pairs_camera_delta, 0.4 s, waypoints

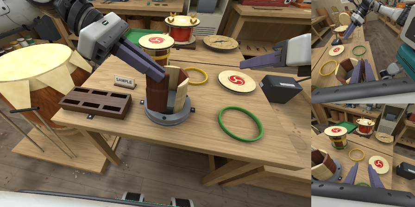R 289 -118 357, -8 -15 98, 99 -8 7, 38. L 8 -76 306, 81 49 34, -18 74 -65, 13. Base. Head 6 49. Camera 403, 0 -65 -76

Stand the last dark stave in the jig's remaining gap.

R: position x=+0 y=+0 z=-1 rotation rx=+0.2 ry=-0.2 rz=-0.1 | L: position x=+31 y=+5 z=+15 rotation rx=+0.4 ry=+0.7 rz=+1.0 grip=-13 | base forward=+0 left=+0 turn_left=+0.0
